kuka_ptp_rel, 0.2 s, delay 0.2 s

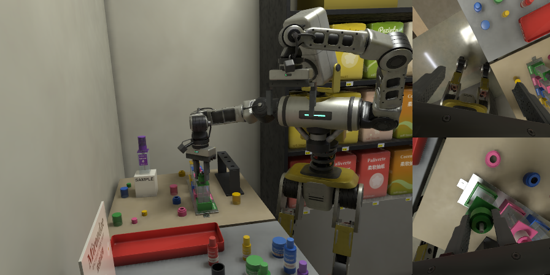R joints 33 79 -29 120 -96 98 -139, 345 -363 958, 0 0 -100, -9 -100 0, 34. L joints 138 6 -106 70 138 -98 61, 404 -10 1237, 0 0 -100, 0 -100 0, 110. Torso joints 421. Base. Camera 1290 244 1395, -83 -51 -24, -51 86 -5

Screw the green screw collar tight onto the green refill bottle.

R: PTP_REL {A1 0.05, A2 -0.15, A3 -0.11, A4 0.09, A5 -0.32, A6 0.15, A7 0.65}
R: GRIP(25.9)
L: PTP_REL {A1 -0.02, A2 -0.04, A3 0.00, A4 -0.06, A5 0.00, A6 -0.02, A7 -0.01}
